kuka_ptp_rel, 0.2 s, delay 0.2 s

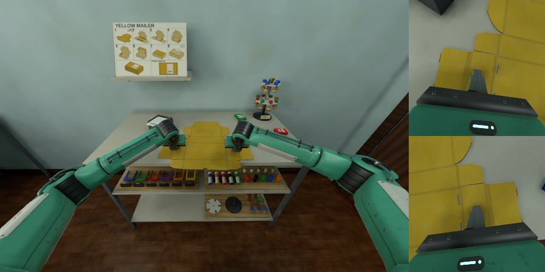R joints 75 36 -78 98 52 -79 61, 706 -156 818, 51 1 -86, 1 -100 0, 0. L joints 65 30 -62 95 43 -86 53, 722 145 818, 52 -1 -85, -1 -100 1, 0. Torso joints 492. Base. Head 0 35. Camera 142 -1 1300, 82 0 -58, 0 -100 0

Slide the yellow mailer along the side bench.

R: PTP_REL {A1 -0.29, A2 0.29, A3 0.16, A4 1.53, A5 -0.29, A6 -0.66, A7 0.78}
R: GRIP(0.3)
L: PTP_REL {A1 -1.19, A2 2.23, A3 0.30, A4 4.66, A5 0.08, A6 -1.33, A7 1.84}
